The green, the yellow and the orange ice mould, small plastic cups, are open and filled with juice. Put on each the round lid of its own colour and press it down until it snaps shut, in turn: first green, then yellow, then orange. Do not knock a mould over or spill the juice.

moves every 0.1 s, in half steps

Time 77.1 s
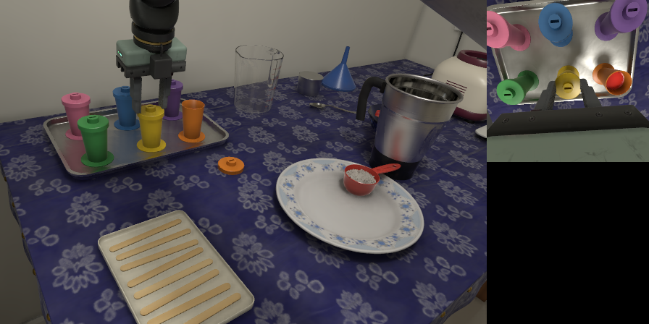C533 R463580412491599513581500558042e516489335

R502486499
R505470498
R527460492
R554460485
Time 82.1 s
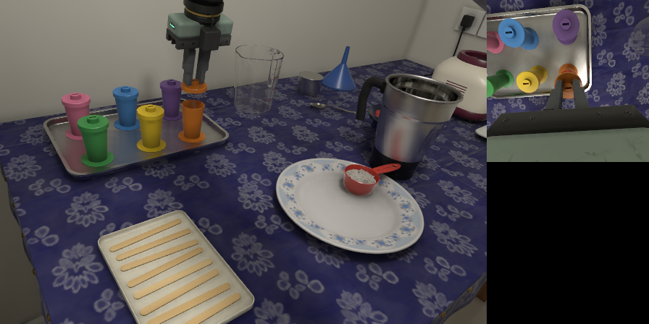C533 R482570425491599513581500558017e527485341

hold
R497512499
R497526499
R499534498
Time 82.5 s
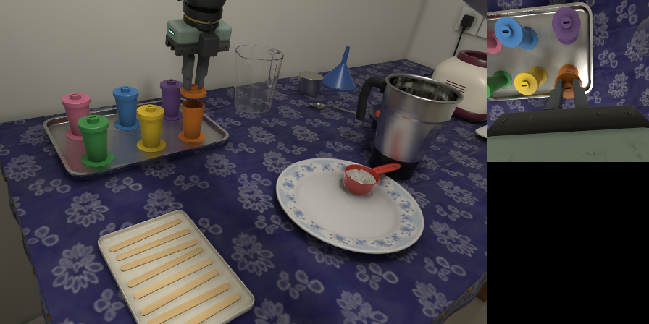C533 R482573425491599513581500558017e527487341

R502532499
R500528500
R500524500
R500520500
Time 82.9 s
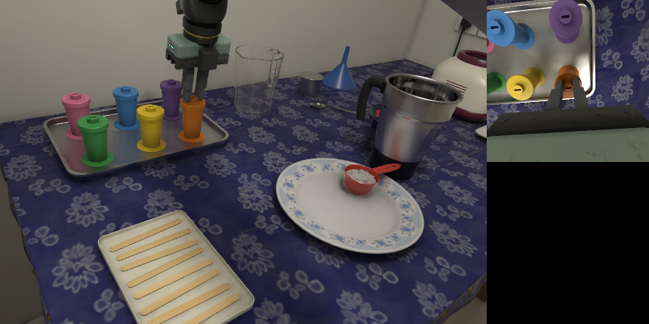C533 R482579425491599513581500558017e526489342

R500518500
R500518500
R500524500
hold
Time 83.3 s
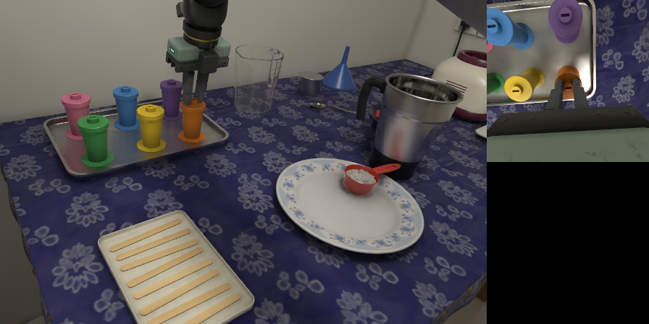C533 R482580425491599513581500558017e526490342

hold
R500514500
R500506500
R500498500
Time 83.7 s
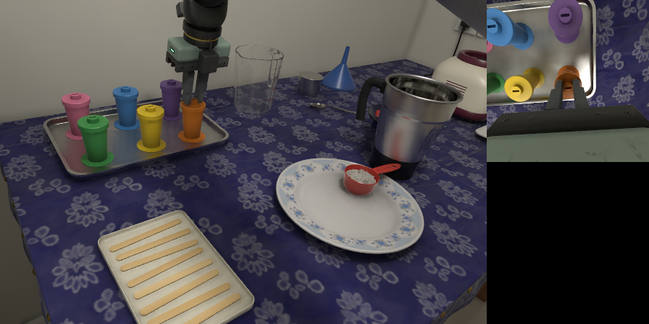C533 R482580425491599513581500558017e526490342

R500494500
hold
R500496500
hold
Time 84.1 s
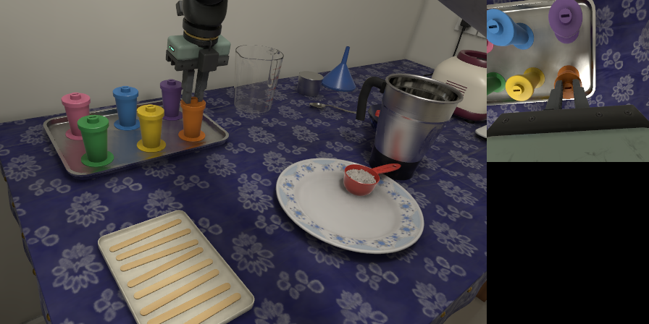C533 R482579425491599513581500558017e526490342

hold
hold
R500502500
R500506500
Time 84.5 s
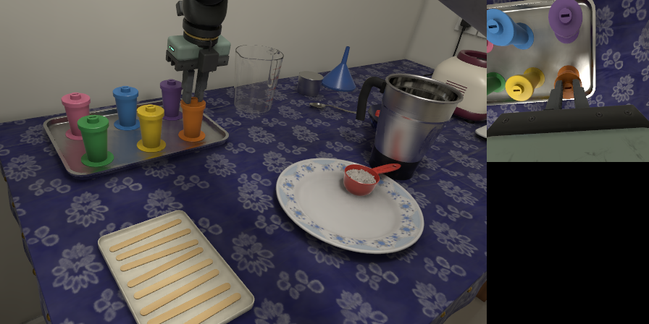C533 R482579425491599513581500558017e526490342

hold
R500502500500500500525
hold
hold
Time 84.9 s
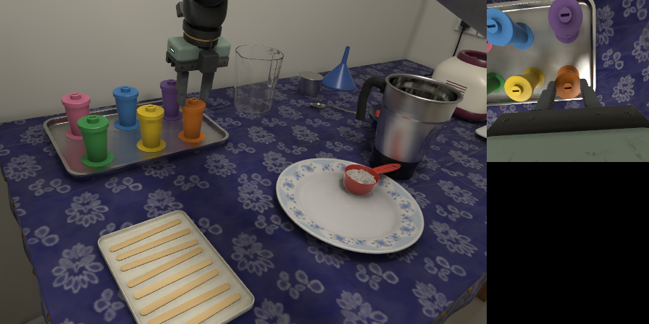C533 R482580425491599513581500558042e526490342

hold
R500498500
R500484500
R499466498500500500518
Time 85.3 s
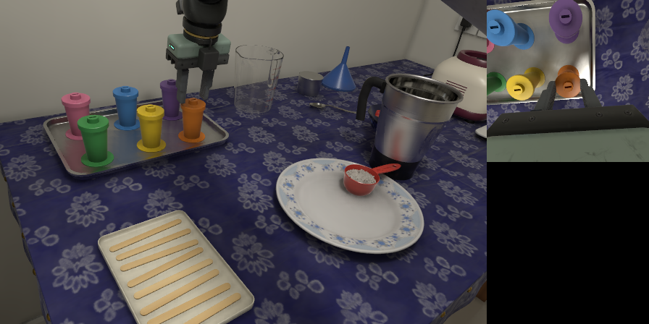C533 R482577425491599513581500558044e526489342

R504442494
R511426486500500500527
R522420471
R531424456500500500516
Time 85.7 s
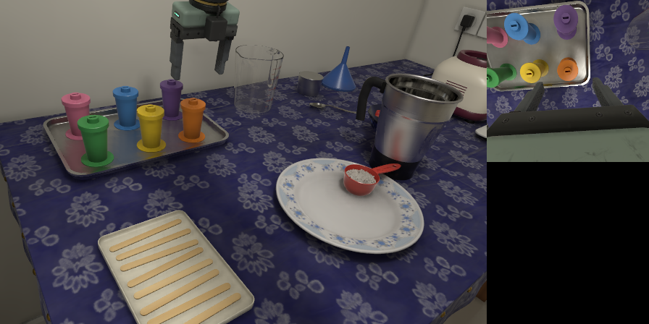C533 R486562420491599513581500558099e529477337

R534438452
R532454458500500500508
R525468467
R517478475
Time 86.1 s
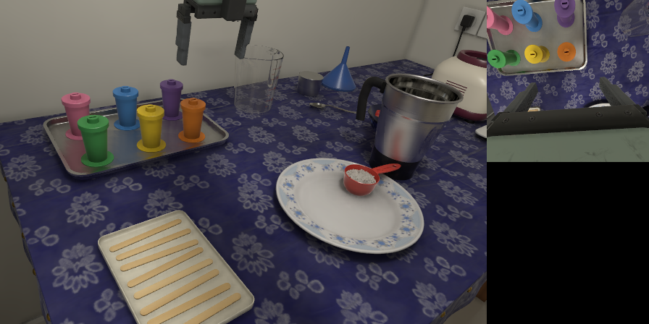C533 R492552412490599514581500558110e534462329

R508490488
hold
R500500500
hold
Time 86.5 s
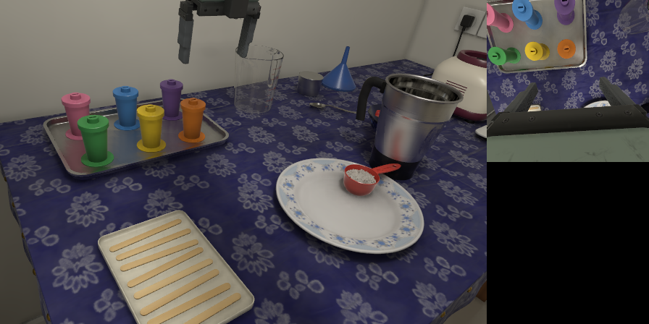C533 R492551411491599513581500558110e535461327

hold
hold
hold
hold
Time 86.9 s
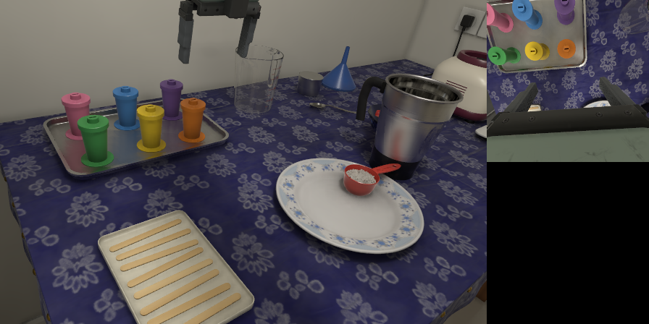C533 R492551411491599513581500558110e535461327

hold
